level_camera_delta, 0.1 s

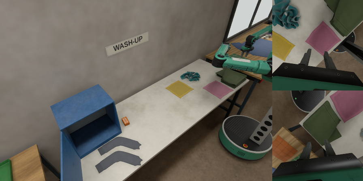R 1186 995 1646, 0 100 -1, -100 0 -9, 42. L 863 995 1522, 0 100 -1, 90 0 -43, 42. Base. Camera 1326, -5 65 75, 100 8 0

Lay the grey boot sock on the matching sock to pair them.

R500500500500500500500 L500500500500500500500 B497534500
